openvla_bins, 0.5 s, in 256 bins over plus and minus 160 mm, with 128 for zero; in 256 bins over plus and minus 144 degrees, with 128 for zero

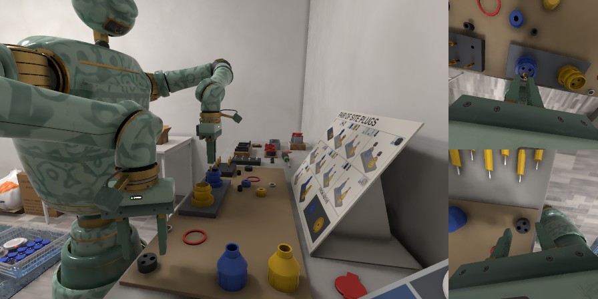R -139 173 391, 1 98 22, -99 4 -15, 49. L -41 31 728, 1 98 22, -19 22 -96, 15. Camera 303, -1 -98 -22

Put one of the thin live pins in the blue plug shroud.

128 128 128 128 128 128 113 135 111 212 128 128 128 42
